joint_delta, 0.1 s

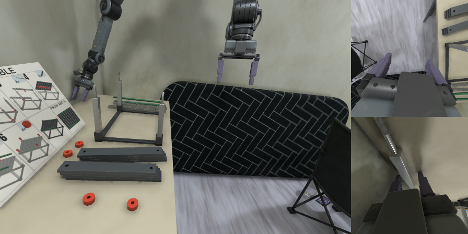R joints 4 38 -79 26 20 13 -113, 248 -552 25, 51 -3 -86, -27 94 -20, 45. L joints -17 4 7 114 -10 -86 6, 373 312 302, 20 10 -97, 1 -99 -10, 94. Torso joints 757. Base. Camera 960 284 381, -88 -25 -40, -32 94 12

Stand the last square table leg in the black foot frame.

R501499500497500501500460 B500500500
